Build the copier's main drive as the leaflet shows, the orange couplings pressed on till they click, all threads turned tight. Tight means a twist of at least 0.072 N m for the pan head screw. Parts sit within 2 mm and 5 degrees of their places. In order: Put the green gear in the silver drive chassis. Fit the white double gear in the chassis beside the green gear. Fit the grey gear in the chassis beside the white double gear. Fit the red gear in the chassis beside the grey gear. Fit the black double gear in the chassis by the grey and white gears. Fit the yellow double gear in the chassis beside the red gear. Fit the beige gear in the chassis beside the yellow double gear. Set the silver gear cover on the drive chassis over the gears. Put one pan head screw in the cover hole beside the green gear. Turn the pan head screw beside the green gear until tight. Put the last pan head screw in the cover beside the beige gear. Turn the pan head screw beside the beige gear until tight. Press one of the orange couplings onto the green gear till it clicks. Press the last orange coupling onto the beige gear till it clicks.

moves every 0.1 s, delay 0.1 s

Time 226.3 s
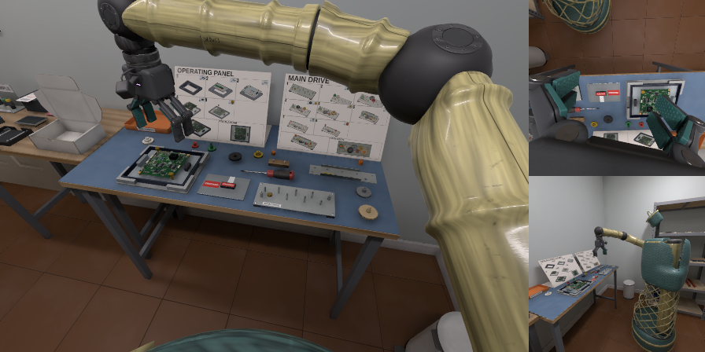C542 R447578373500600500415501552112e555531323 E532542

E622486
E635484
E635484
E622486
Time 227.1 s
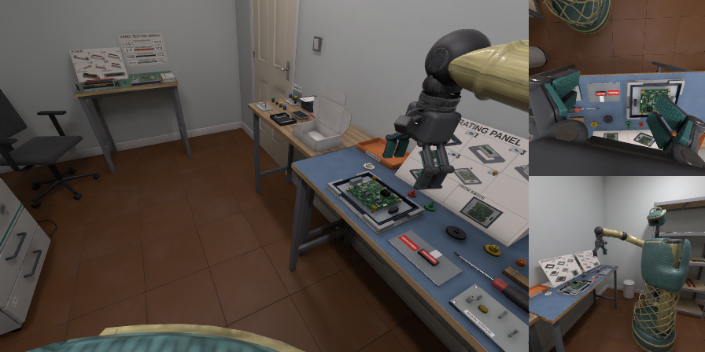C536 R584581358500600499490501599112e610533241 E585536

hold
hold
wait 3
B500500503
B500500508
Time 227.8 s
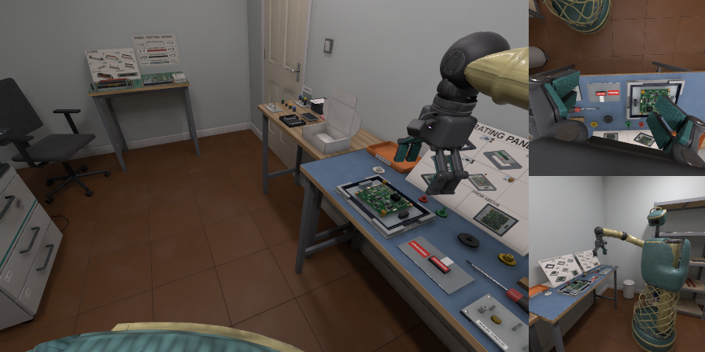C536 R587581356500600499492501600112e610533239 E586535

B500500514
B500500521
R499500501 B500500528
B500500535
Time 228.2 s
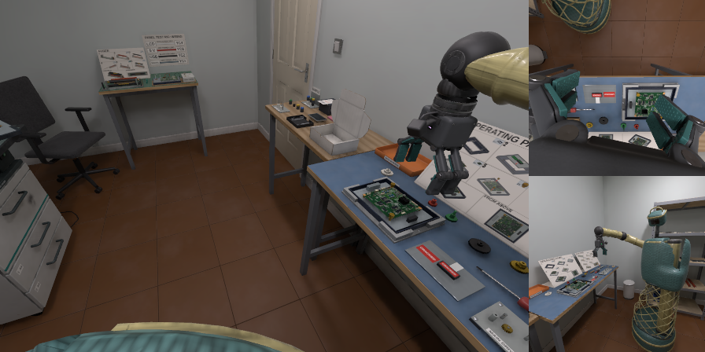C536 R587581356500600499492501600112e610533239 E586535

B500500541
B500500546
R499500500 B500500551
B500500557
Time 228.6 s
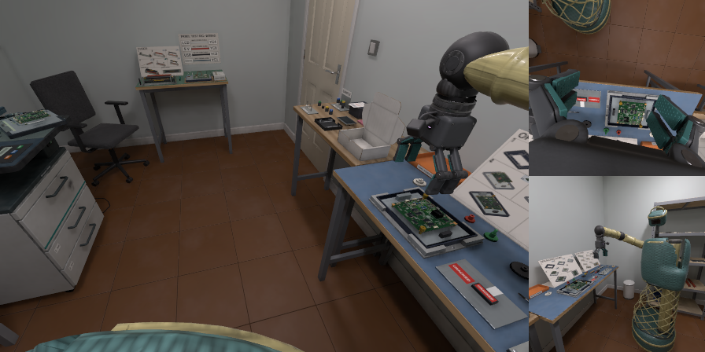C536 R586581357500600499492501600112e610533239 E586535

B500500562
B500500566
B500500569
B500500573
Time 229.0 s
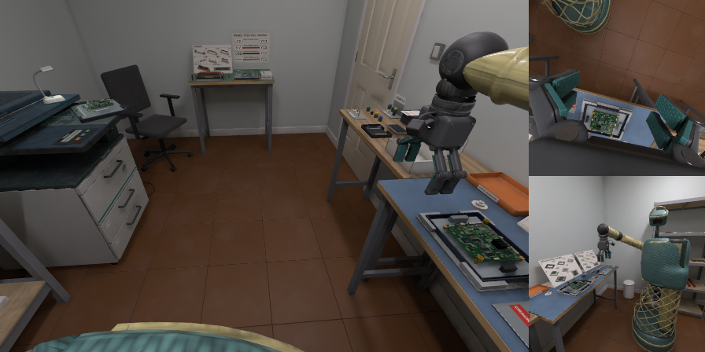C536 R586581357500600499492501600112e610533239 E586535

R499500500 B500500576
R499500501 B500500579
B500500581
B500500582
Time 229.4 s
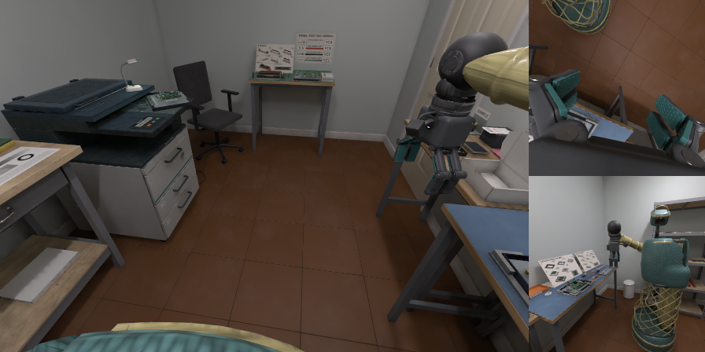C536 R586581357500600499492501600112e610533239 E586535

B500500583
B500500583
B500500583
B500500583
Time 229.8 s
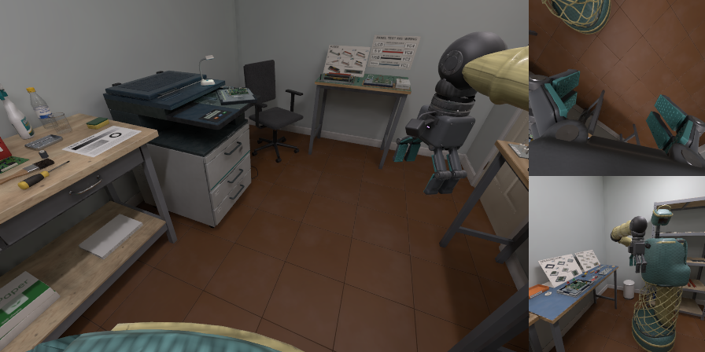C536 R586581357500600499492501600112e610533240 E586535

B500500581
B500500579
B500500577
B500500574
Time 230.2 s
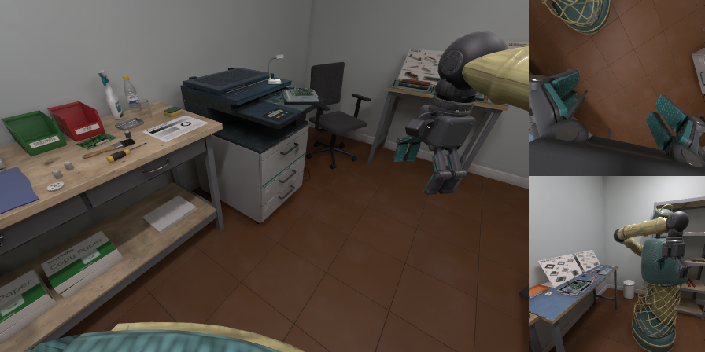C536 R586581357500600499492501600112e610533239 E586535

B500500571
B500500567
B500500563
B500500558
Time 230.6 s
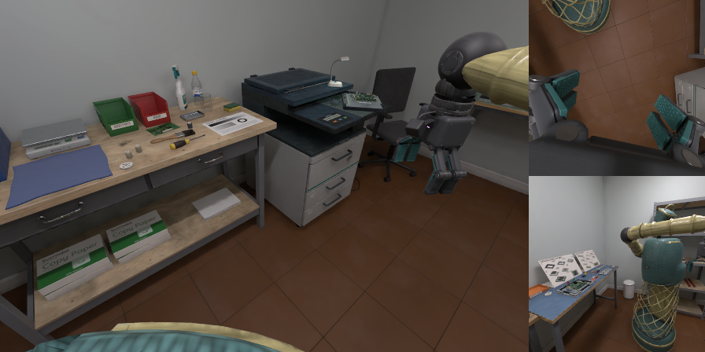C536 R586581357500600499492501600112e610533239 E586535

B500500553
R500499499 B500500547
B500500542
R501500499 B500500536
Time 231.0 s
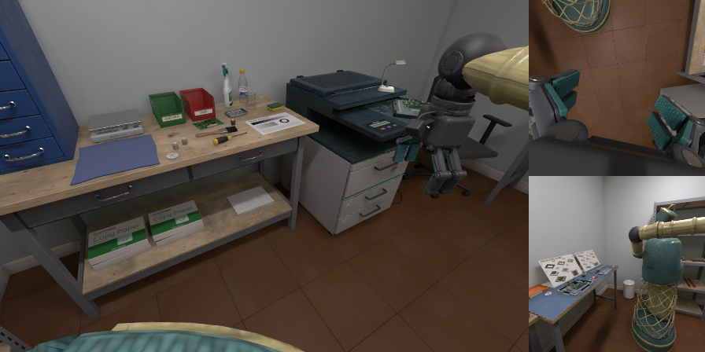C536 R586581357500600499492501600112e610533239 E586535

B500500530
B500500523
R500499499 B500500517
R501499498 B500500510
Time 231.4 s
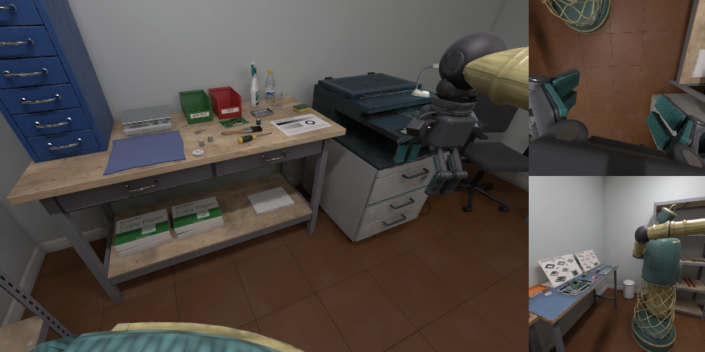C536 R586581357500600499492501600112e610533239 E586535

hold
B505500500
B513500500
B521500500
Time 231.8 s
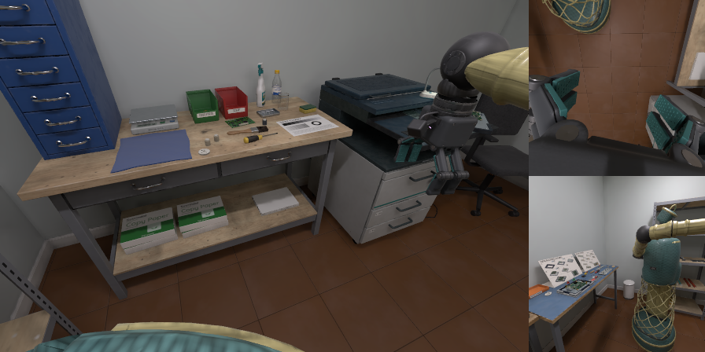C536 R587581356500600499492501600112e611533239 E586535

B529500499
B536500499
B543500499
B550500500
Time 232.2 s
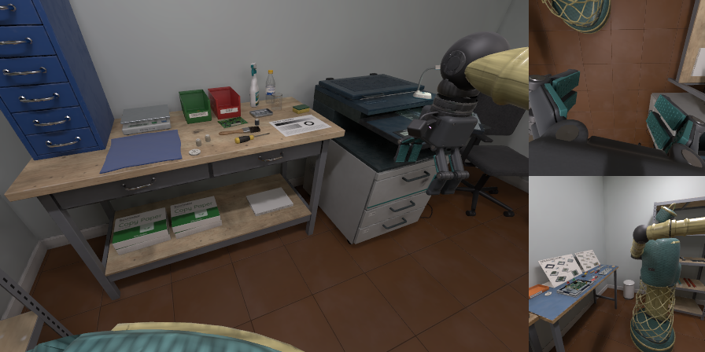C536 R587581356500600499492501600112e611533239 E586535

B556500500
B561500500
R500500500 B564500500
B567500499
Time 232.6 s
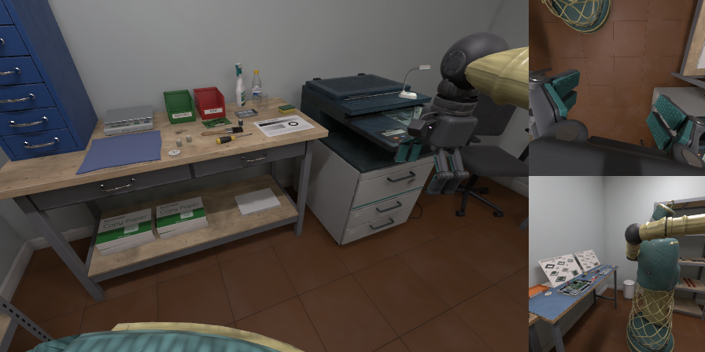C536 R587581356500600499492501600112e611533239 E586535

B569500499
B569500500
B568500500
B566500499
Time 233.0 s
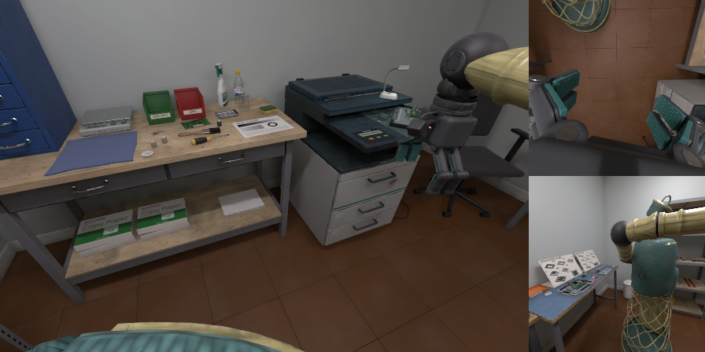C536 R587581356500600499492501600112e610533239 E586535

B564500499
B560500500
B555500500
B550500500
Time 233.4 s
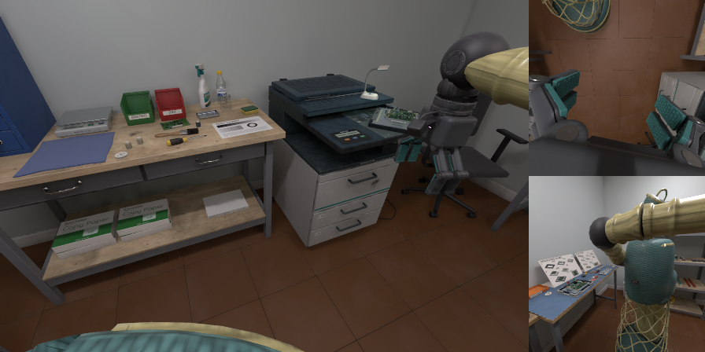C536 R587581356500600499492501600112e610533239 E586535

B544500500
B536500500
B528500500
B521500500
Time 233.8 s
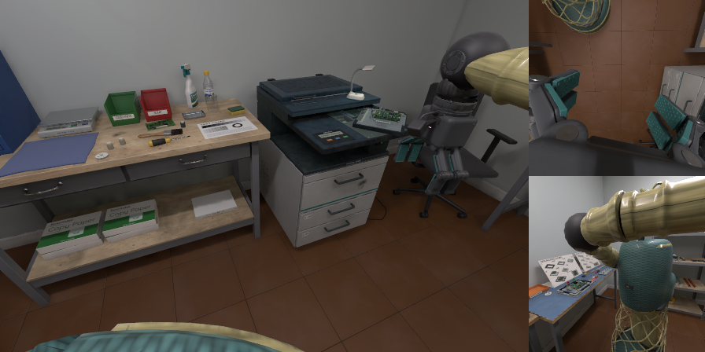C536 R586581356500600499492501600112e610533239 E586535

B512500500
B504500499
B501500495
B500500489
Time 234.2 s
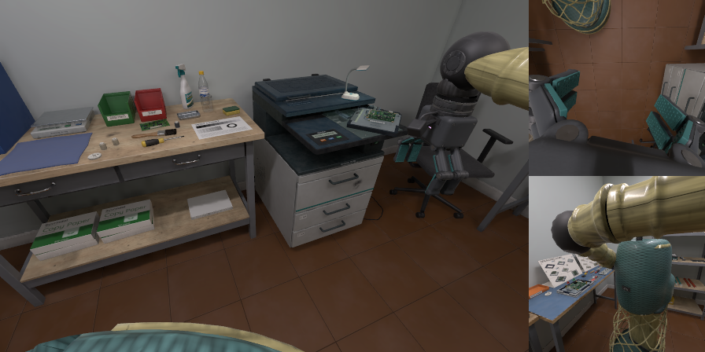C536 R587581356500600499492501600112e610533239 E586535

B499500482
B499500475
R500499499 B500500468
B500500461
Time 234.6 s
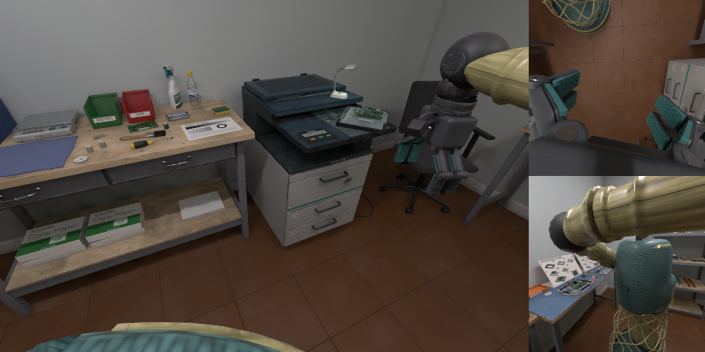C536 R587581356500600499492501600112e610533239 E586535

B499500455
R500500499 B499500449
B500500444
B500500439
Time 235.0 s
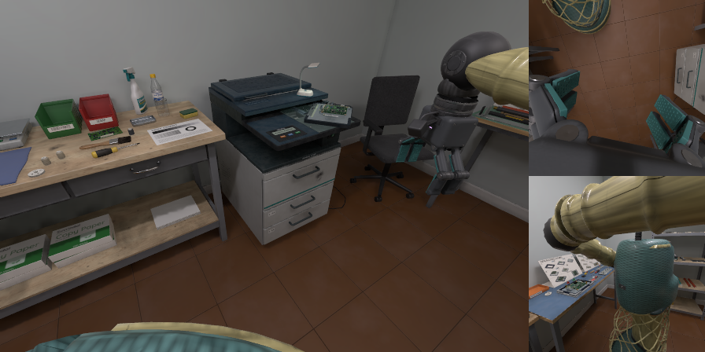C536 R587581356500600499492501600112e611533239 E586535

B500500434
B500500430
R500499499 B500500427
B500500424
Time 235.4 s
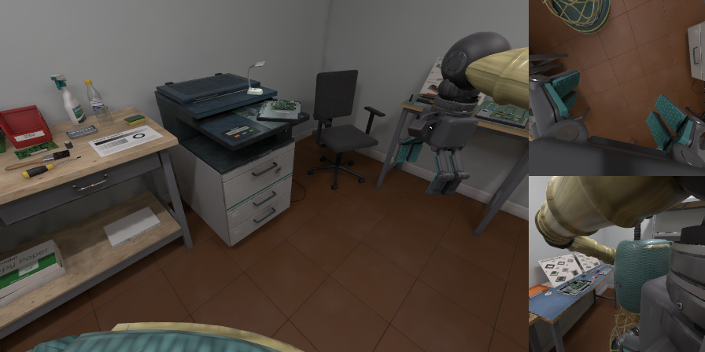C536 R587581356500600499492501600112e610533239 E586535

B500500421
B500500419
B500500418
B500500417
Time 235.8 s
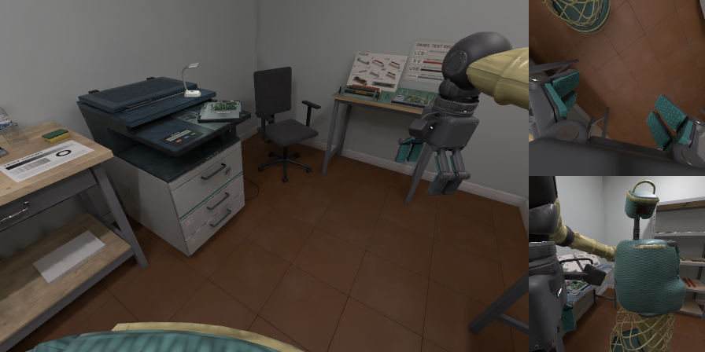C536 R587581356500600499492501600112e611533239 E586535

B500500417
B500500418
B500500419
B500500420
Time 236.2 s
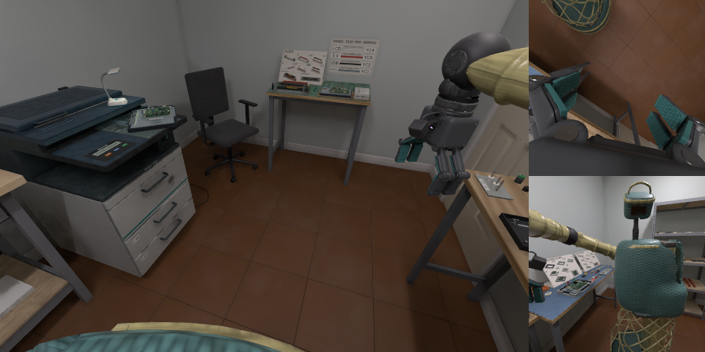C536 R587581356500600499492501600112e611533239 E586535

B500500423
B500500426
B500500430
B500500434
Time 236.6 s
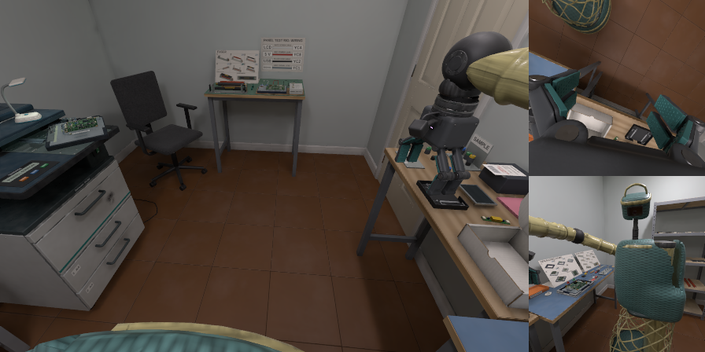C536 R587581356500600499492501600112e611533239 E586535

B500500438
B500500443
B500500448
R499500501 B500500454
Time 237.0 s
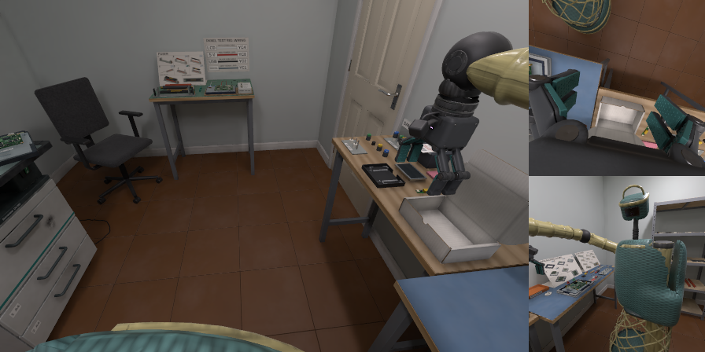C536 R587581356500600499492501600112e611533239 E586535

B500500460
B500500467
B500500474
R499500500 B500500480
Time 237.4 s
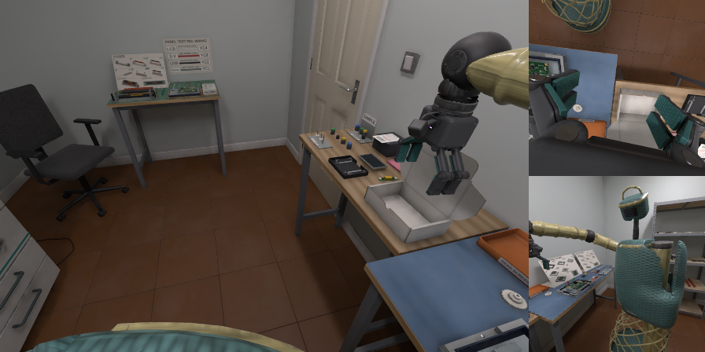C536 R587581356500600499492501600112e610533239 E586535

B500500487
R499500501 B500500494
hold
hold
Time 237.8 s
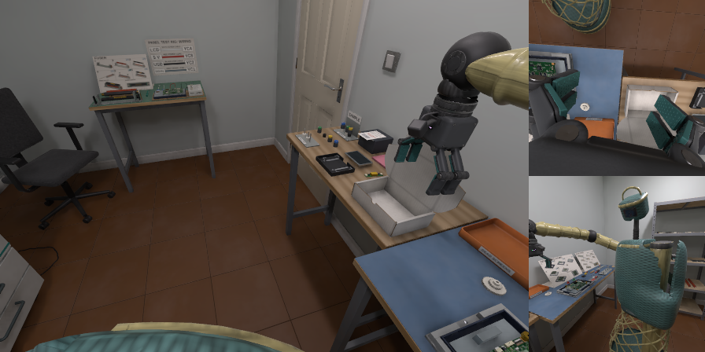C536 R587581356500600500492500600112e610533239 E586535

hold
hold
E497500
E482500
E459500
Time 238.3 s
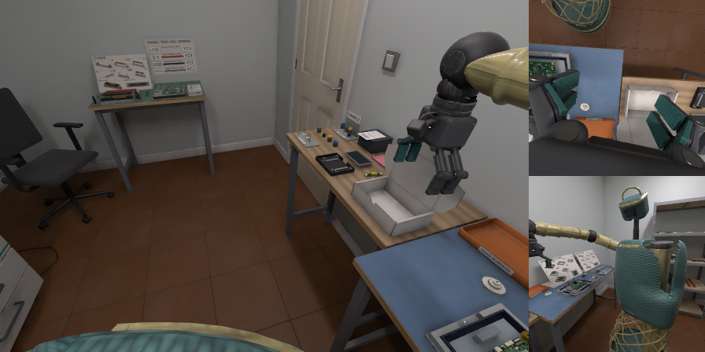C536 R586581357500600499492501600112e610533239 E586535

E430500
E402500
E376500
E356500
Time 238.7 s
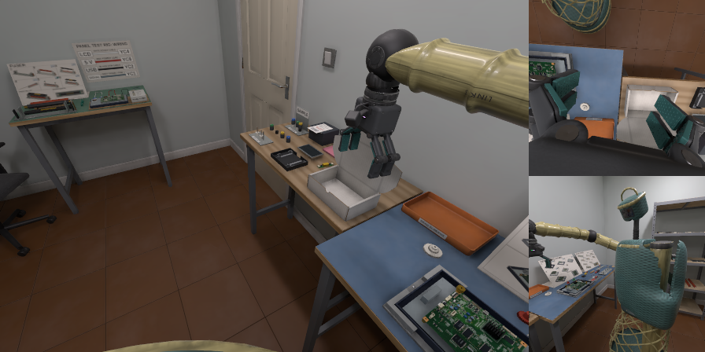C536 R551581374500600499467501594112e604533267 E571535

E343500
E336500
E335500
E341500
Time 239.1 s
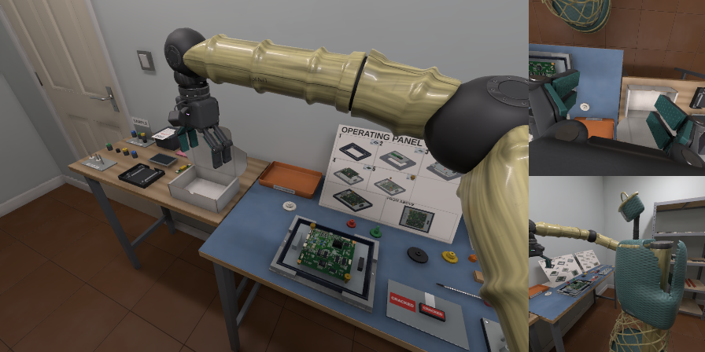C536 R450581373500600500416501554112e558533321 E533535

E354500
E374500
E398500
E427500
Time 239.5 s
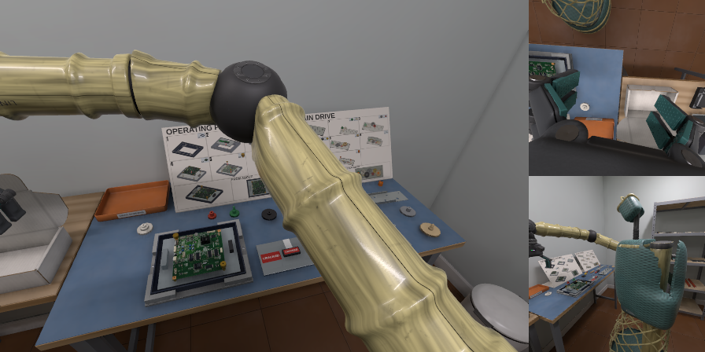C536 R371581311501600500400501491112e488533336 E495535

E458500
hold
hold
hold
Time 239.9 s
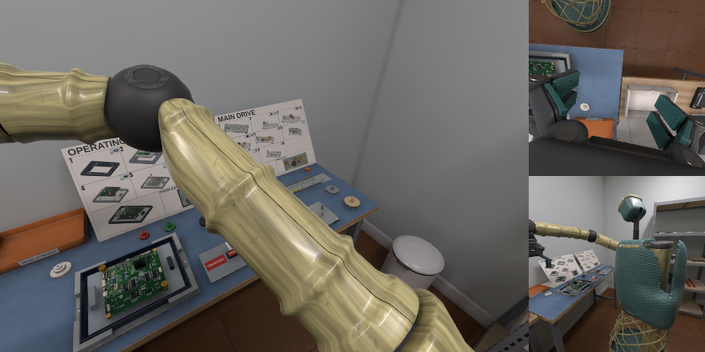C536 R354581276501600500406501467112e461533329 E481535

hold
hold
hold
R507501504500503500500
R515503510500506500500
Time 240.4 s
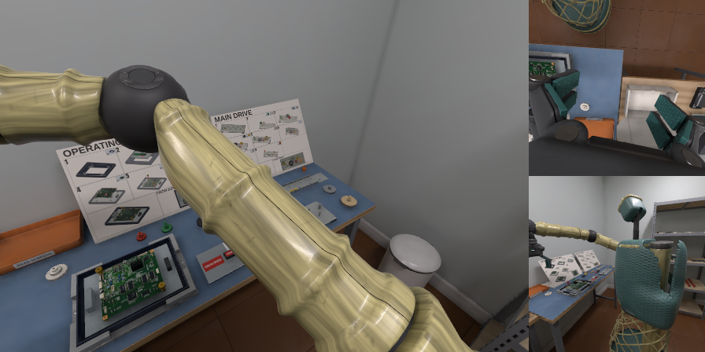C536 R354581275501600500406501466112e460533329 E480535

R526505519500509500500
R535507525500513500500
R539508528499515500500
R541508529499516500500
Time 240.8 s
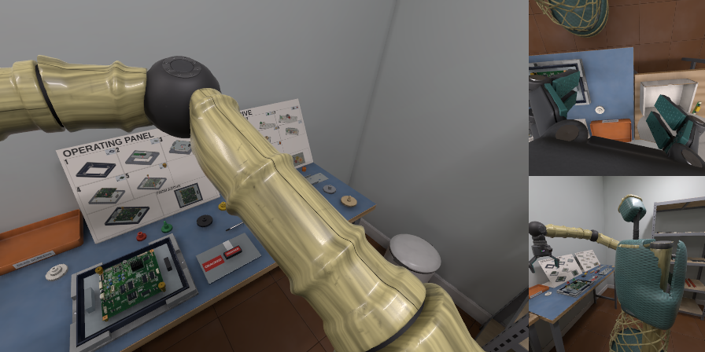C536 R366584284500600500402500482112e470532338 E480535

R542508530500516499500
R542509530500516499500
R542509529499516499500
R543509530499517499500
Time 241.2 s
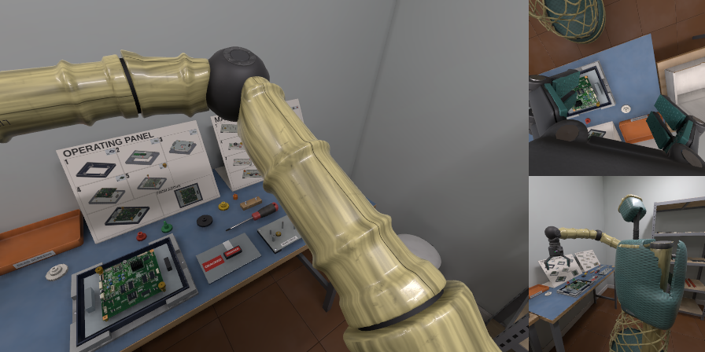C536 R385588297500600500400500507112e489531352 E480535

R543509530500517499500
R542509530500516499500
R541508529500516500500
R542508530500516500500
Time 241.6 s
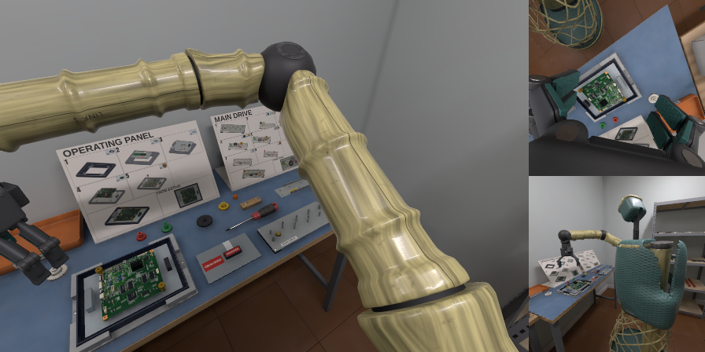C536 R403592310500600500405500532112e509530361 E480535

R542508530499516499500
R541509529499516499500
R541509529500516499500
R541508529500516499500
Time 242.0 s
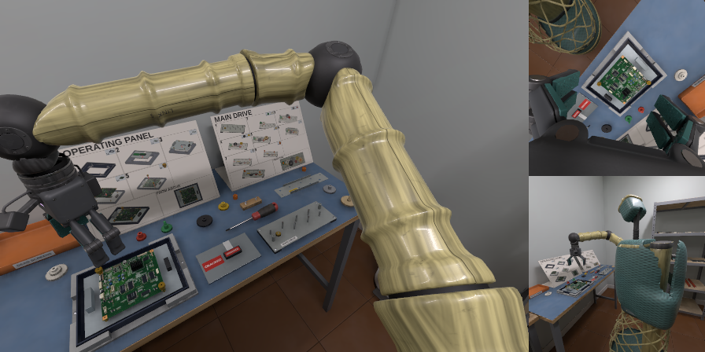C536 R422596323499600499416500554112e531531367 E480535

R542508529500516499500e548506506
R542509529500516499500
R541509530500516500500
R541508529500516500500
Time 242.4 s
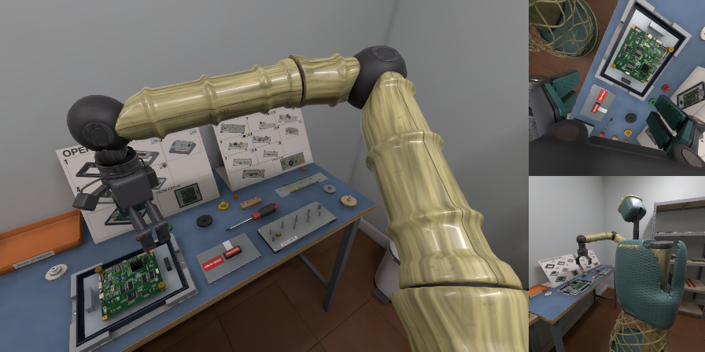C536 R440600336500600499432500573112e553533370 E480535

R541508529500516499500
R541509529501516499500e545508496
R541509529501515499500e545511495
R539508528500515500500
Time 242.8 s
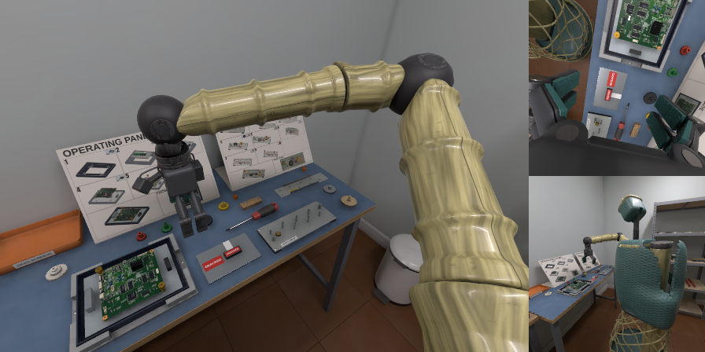C536 R459604350500600500452500588112e575536369 E480535

R534507524500514500500
R529506520500511499500
R521505514500508499500
R513503509500505499500
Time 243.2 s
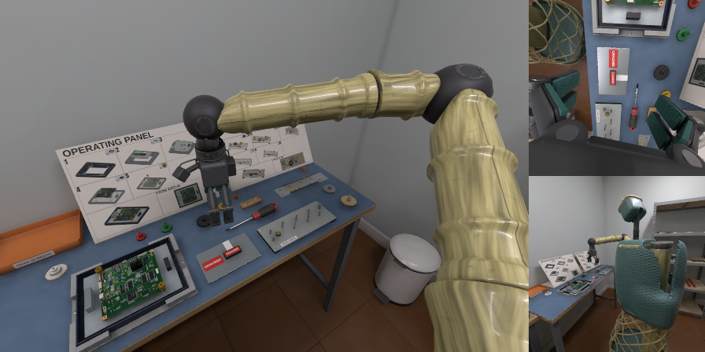C536 R473607360500600500470500595112e592540366 E480535

R506501505
R501500502501501500500
hold
hold
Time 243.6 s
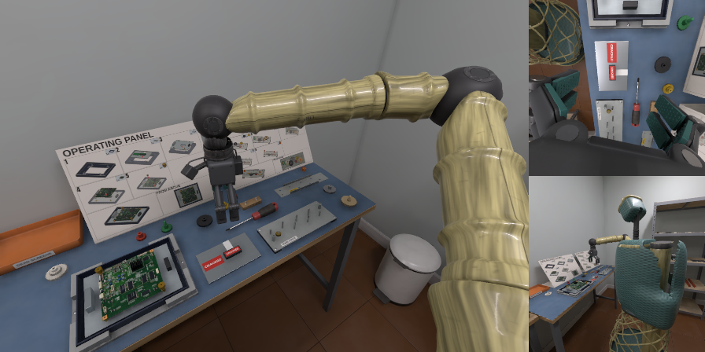C536 R476608362500600500473500596112e596540365 E480535

hold
hold
R491502502500500500460
R482506506500500500460
R469512511500500499460e468505513
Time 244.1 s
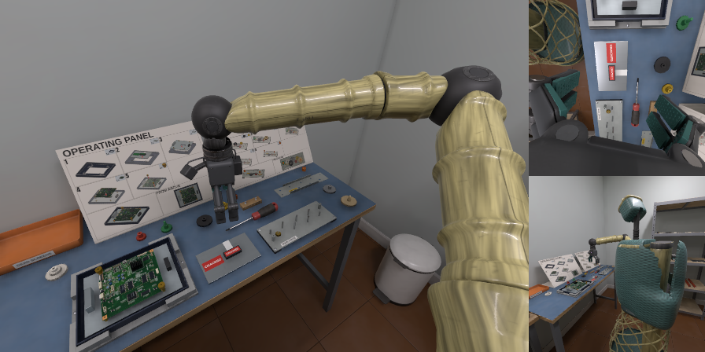C536 R474608362499600500473499596112e594540365 E480535

R459515515
R454517517
R452518517
R452518517501500501464
